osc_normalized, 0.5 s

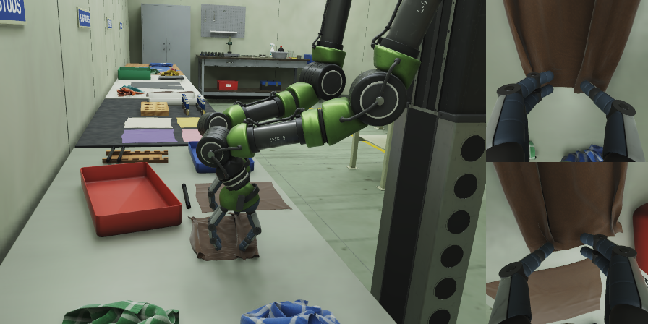R 405 -138 855, 13 -2 -99, 98 -14 13, 40, tips 0 -29 146, 12 28 146, -12 28 147. L 431 61 853, 14 -2 -99, -98 14 -14, 40, tips 0 29 145, 12 -28 146, -12 -28 147. Base. Camera 609 937 1316, -21 -93 -29, -98 21 4

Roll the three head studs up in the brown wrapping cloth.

[0.009, 0.001, 0.002, -0.006, -0.007, 0.000, 0.36, 0.000, 0.000, 0.000, 0.000, 0.000, 0.000, 0.000, 0.000, 0.000, 0.005, 0.000, -0.005, 0.000, 0.000, 0.000, 0.36, 0.000, 0.000, 0.000, 0.000, 0.000, 0.000, 0.000, 0.000, 0.000, 0.000, 0.000, 0.000]
